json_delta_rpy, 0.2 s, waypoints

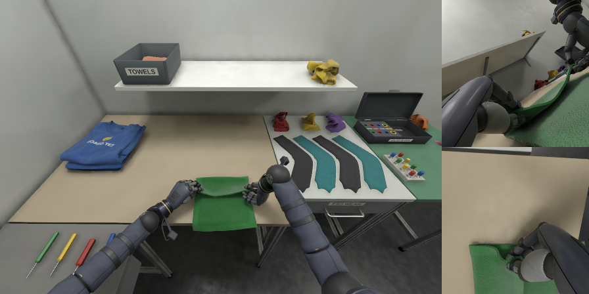R 545 -115 38, 52 64 -56, -30 -48 -82, 0, tips 15 43 124, 22 52 126, 2 49 127, -12 47 121, -28 49 109. L 540 93 36, 59 -56 -58, -42 40 -81, 0, tips 16 -41 125, 22 -54 127, 5 -52 126, -12 -47 122, -28 -49 109. Base. Head 0 43. Camera 133 0 665, 73 0 -68, 0 -100 0

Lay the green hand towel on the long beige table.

{"right": {"position": {"x": -2.5, "y": -0.2, "z": -0.9}, "rotation": {"roll": 0.0, "pitch": 0.1, "yaw": 0.0}, "thumb": {"thumb_x": 4.2, "thumb_y": 34.0, "thumb_z": -18.3}, "index": {"index_x": -2.2, "index_y": -19.5, "index_z": -9.0}, "middle": {"middle_x": 4.0, "middle_y": -12.7, "middle_z": -7.1}, "ring": {"ring_x": 0.0, "ring_y": 0.1, "ring_z": 0.0}, "little": {"little_x": 0.1, "little_y": 0.0, "little_z": 0.0}}, "left": {"position": {"x": 0.2, "y": 0.1, "z": -0.4}, "thumb": {"thumb_x": 3.3, "thumb_y": -38.4, "thumb_z": -20.4}, "index": {"index_x": -2.8, "index_y": 23.1, "index_z": -11.6}, "middle": {"middle_x": -0.1, "middle_y": 11.0, "middle_z": -6.7}, "ring": {"ring_x": 0.0, "ring_y": 0.1, "ring_z": 0.0}, "little": {"little_x": 0.0, "little_y": -0.2, "little_z": 0.0}}, "head": {"pan": 0.2, "tilt": 0.0}}
